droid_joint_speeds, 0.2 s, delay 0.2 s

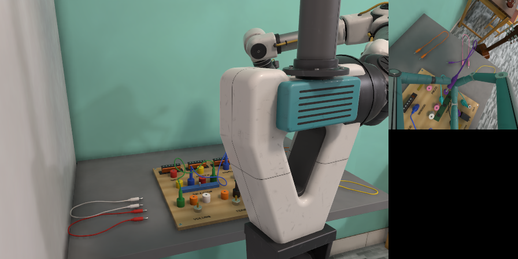R joints 129 58 -125 122 92 -100 -120, 498 -398 204, -2 -42 -91, -100 5 0, 5, tips 0 -11 164, 4 6 164, -5 6 165. Torso joints 334. Base. Camera -342 344 516, 86 -41 -31, -43 -90 -1

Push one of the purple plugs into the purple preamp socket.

[-0.35, -0.11, -0.45, 0.55, -1.18, -0.04, 0.09, 1.00, 0.000, 0.000, 0.000, 0.000, 0.000, 0.000, 0.000, 0.000, 0.000, 0.001, 0.000, 0.000, 0.00]
